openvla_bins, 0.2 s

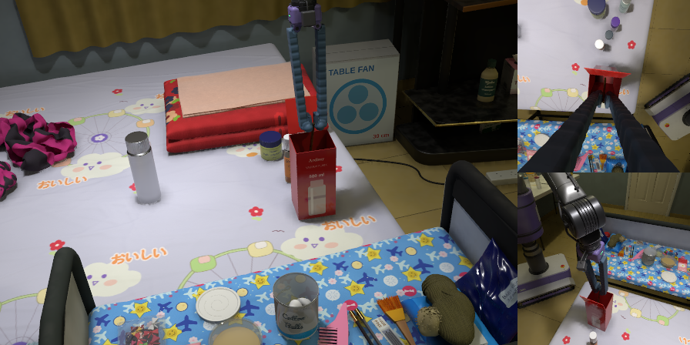R 146 -139 1575, 11 91 39, 98 -16 9, 6. Camera 1016, -7 -81 -59

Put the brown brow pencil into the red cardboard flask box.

130 150 144 128 128 128 0
